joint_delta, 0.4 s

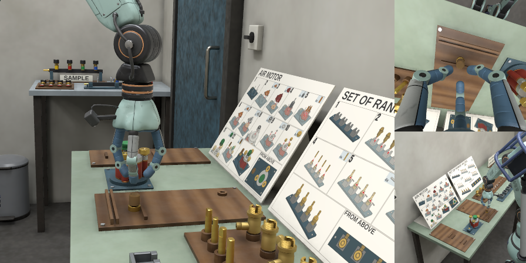R joints 25 16 121 6 35 -103, 353 -166 79, 0 0 -100, 29 96 0, 32, tips 0 -24 147, 20 12 147, -21 12 146. Torso joints 277. Base. Camera 225 -1052 364, 27 94 -22, 96 -26 4

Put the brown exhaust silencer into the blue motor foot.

R499520507496469494501t500500500i500500500m500500500 B500500500
